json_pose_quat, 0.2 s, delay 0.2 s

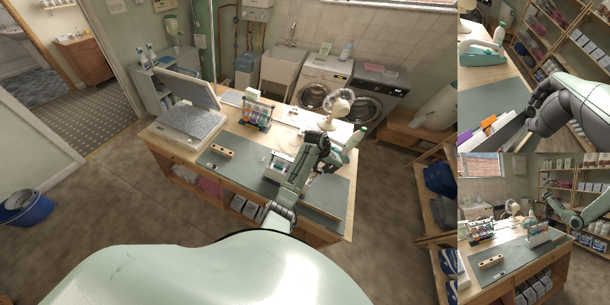R 729 -119 254, 0 -1 -100, 48 -88 0, 32, tips 17 30 148, 31 80 149, 8 81 150, -13 51 69. Base. Camera 94 40 944, 54 33 -78, 53 -85 0
{"arm": {"position": [0.729, -0.119, 0.254], "rotation": [0.003, 0.968, 0.250, -0.002], "gripper": 0.032, "thumb": [0.017, 0.030, 0.148], "index": [0.031, 0.080, 0.149], "middle": [0.008, 0.081, 0.150], "ring": [-0.013, 0.051, 0.069]}, "base": [0.000, 0.000, 0.000]}

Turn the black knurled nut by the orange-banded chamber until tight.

{"arm": {"position": [0.730, -0.119, 0.253], "rotation": [0.002, 0.938, 0.347, 0.000], "gripper": 0.034, "thumb": [0.019, 0.029, 0.148], "index": [0.030, 0.082, 0.149], "middle": [0.008, 0.083, 0.150], "ring": [-0.013, 0.049, 0.079]}}
